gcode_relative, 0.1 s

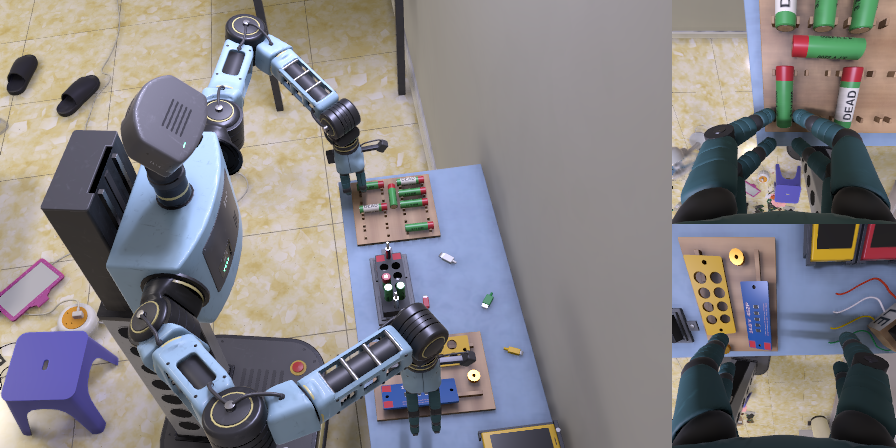R 502 -247 154, 0 0 -100, 19 -98 0, 112, tips 19 -66 131, 19 66 131, -19 66 131, -19 -66 131. L 323 326 33, 8 1 -100, 19 -98 0, 18, tips 18 17 131, 19 -17 131, -19 -16 131, -19 17 131. Base. Camera 531 -813 1411, -14 59 -80, 99 11 -9

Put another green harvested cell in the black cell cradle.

T2 G91 G1 X0.6 Y0.0 Z-1.7 A0.0 B0.0 C0.0 S17.8
